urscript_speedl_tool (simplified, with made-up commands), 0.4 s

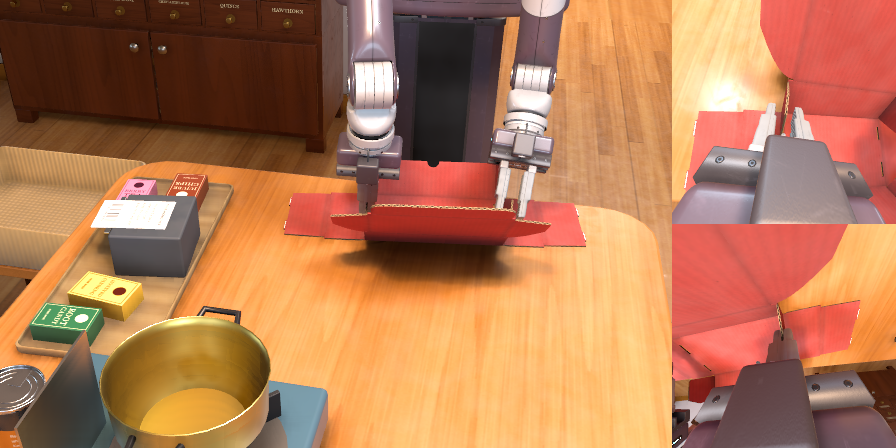R 46 719 1128, -1 99 17, -99 -3 10, 2. L 273 730 1126, -20 72 -66, -98 -10 19, 25. Base. Camera 789, 0 56 83, 100 1 0

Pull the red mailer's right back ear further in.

right: speedl(in_tool([-0.011, 0.001, 0.004, 0.04, 0.20, -0.02]), a=5)
right: rq_move(254)
left: speedl(in_tool([0.006, 0.012, -0.030, 0.01, -0.18, -0.11]), a=5)
left: rq_move(188)
set_base([0.000, 0.000, 0.000])
